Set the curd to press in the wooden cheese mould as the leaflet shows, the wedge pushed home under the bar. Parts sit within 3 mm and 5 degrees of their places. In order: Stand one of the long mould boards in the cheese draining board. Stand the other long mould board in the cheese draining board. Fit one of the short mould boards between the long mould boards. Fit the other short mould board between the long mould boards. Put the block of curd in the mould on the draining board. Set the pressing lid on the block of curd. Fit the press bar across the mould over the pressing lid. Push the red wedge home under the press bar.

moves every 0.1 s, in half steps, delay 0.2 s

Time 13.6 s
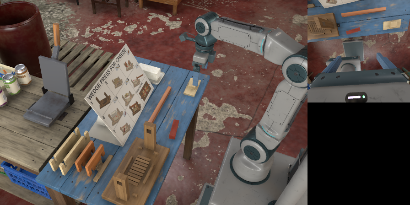C545 R547685477500600501542500591110e607622411

hold
B505500500
B518500500
B535500499
B549500499
B555500498
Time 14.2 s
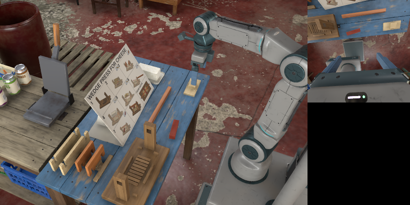C545 R544685479499600501542500591110e605622412

B553500498
B545500498
B530500499
hold
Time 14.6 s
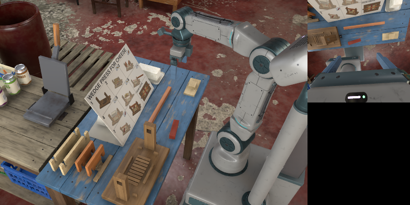C545 R523685489500600500542500591110e582622422

hold
hold
hold
hold
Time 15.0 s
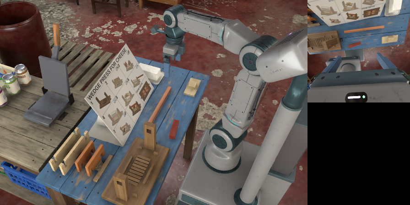C545 R521685490500600501542500591110e579622424

hold
hold
hold
R491490489500496500500
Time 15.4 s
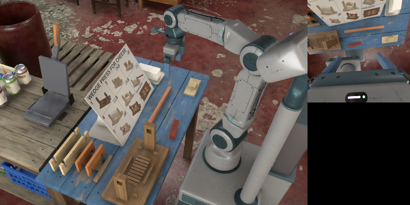C545 R520685490500600501542500591110e580622424

R478482477500488500500
R454494452500478500500
R435518432500468500500
R423532418500464500500
R420532415500462500500
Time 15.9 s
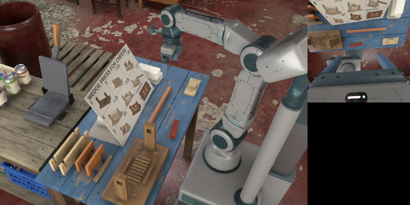C545 R516683486500600501535500594110e580622423

R422532417500462500500
R422532417498462501500
R419534420498462501500
R415532425498460501500
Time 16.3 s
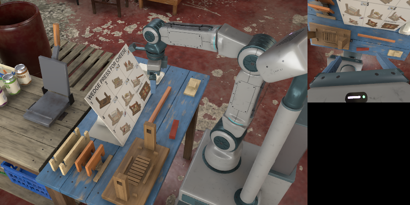C545 R498690467500600501507499600110e575622426

R411534432500460500500
R406534438498460501460
R402534447498460501460
R397532453498460501460
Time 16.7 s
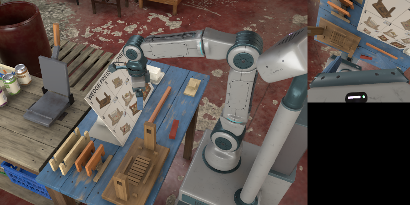C545 R483696454500600501483499599110e567622429

R395532463500460500465
R390534470498460501500
R388534479500460503500
R386532486500460503500
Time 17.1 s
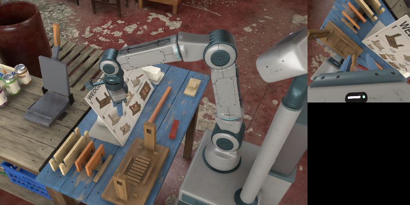C545 R460704443501600500453500588035e544627437

R384532493500460503500
R382532500498460501500
R383534505500462500500
R386536505500464503500
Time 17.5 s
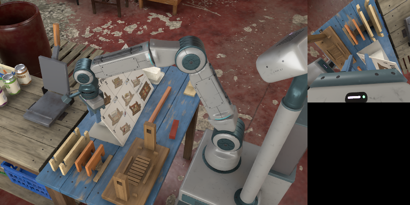C545 R440710440500600500433500574035e528634441

R392548502500466503500
R402562505500468503500
R417584505501472502500
R437596503501480502500
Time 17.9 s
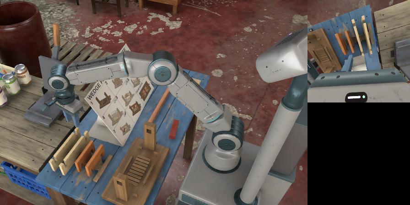C545 R418718440500600499416500555035e506651443

R461596504501488502500
R480586504
R493562504498498501500
R498538501
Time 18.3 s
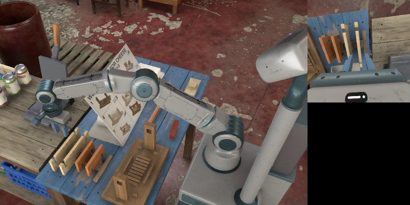C545 R404736440500600500409500542035e493669443

R500516503
R501506502
hold
hold
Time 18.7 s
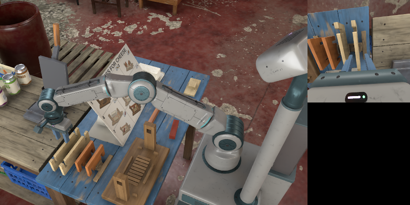C545 R404745441500600499409500541035e491672444

R502512493503498500500
R504524489503494500500
R504534489
R502536496
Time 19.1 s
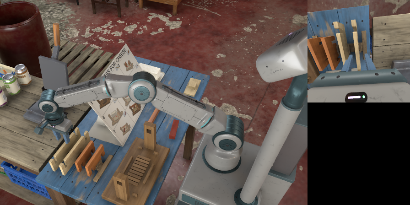C545 R404747440500600500408500540035e491672444

R500538497
R500534497
R500526500
R501516502
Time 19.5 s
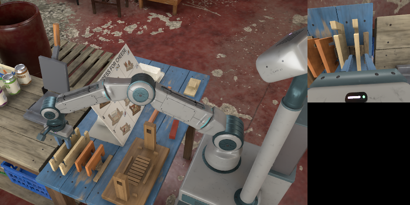C545 R404754439500600500408500538035e490673443

hold
hold
hold
R500500500500500500464
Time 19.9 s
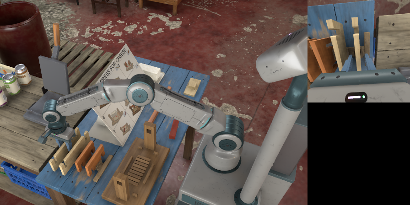C545 R404757439500600500408499538035e490675444

hold
hold
hold
hold
hold
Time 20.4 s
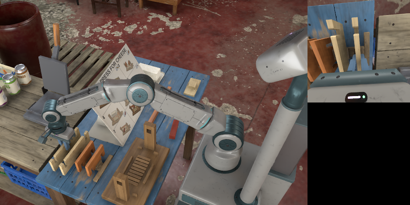C545 R404757439500600501408499538011e490675444

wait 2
R500482500
R500460500
R500432500
R502414499
R510400494
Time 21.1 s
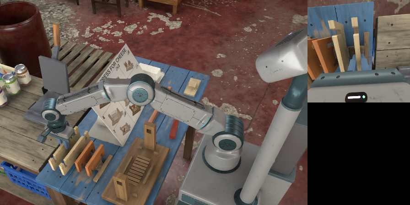C545 R404752439500600501408499538011e491672443

R523396483
R551418464
R578450447
R596480437497500500500
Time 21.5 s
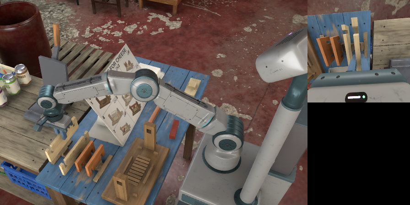C545 R406735437499600500408499538011e494666442

R603496436
R605506445497502500500
R609508452497502500500
R614508464
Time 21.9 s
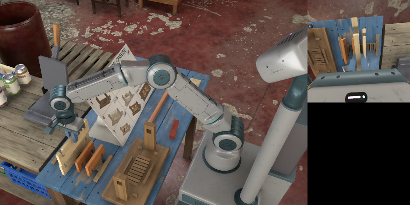C545 R423729426499600499408499538011e509648440

R617510474497500500500
R619510488
R619510498497502500500
R616518504
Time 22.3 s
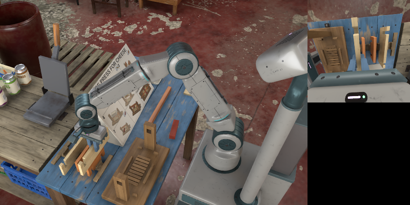C545 R445731418498600497408499539011e525635437

R609530505497500500500
R582548504
R551560504
R523554502
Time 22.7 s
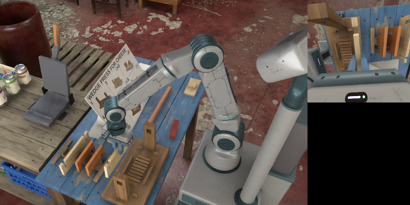C545 R468735418497600496408499540011e543627435

R507538499
R502516499
R500506500
hold
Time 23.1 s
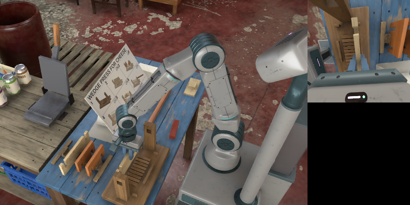C545 R475745418498600495408500540011e542627435

hold
R497508500
R496518498
R497522497
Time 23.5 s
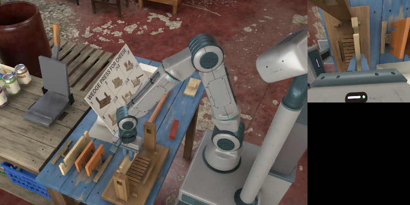C545 R475746418498600495408500540011e541628435

R499518498498502501500
R500512500
R500508503
R500504506
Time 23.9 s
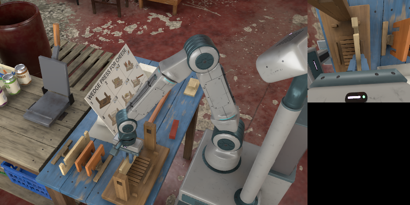C545 R475750418497600495408500540011e538629436

R499502508
R500506506504500499500
R497510500506500498500
R497512497509500498500
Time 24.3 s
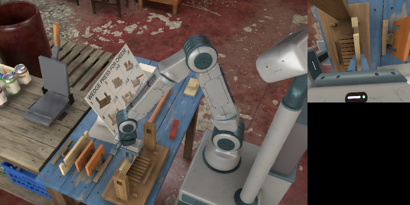C545 R475751419497600495408500540011e537629436

R499512498
R499512498504500499500
R499512498503500497500
hold
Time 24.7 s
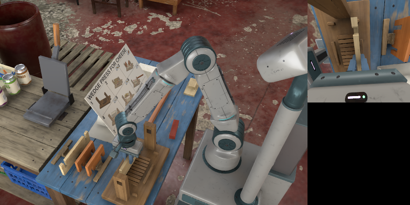C545 R474752418498600499408499540012e535630435

hold
R499504498
R500494500
R502482499498500501500
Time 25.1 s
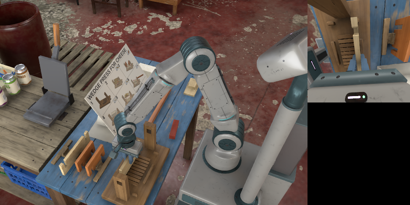C545 R474752419499600500408499540011e535630435

R500472497495500504500
R502470496493500504500
R502478496494500502500
R502488499496500501500
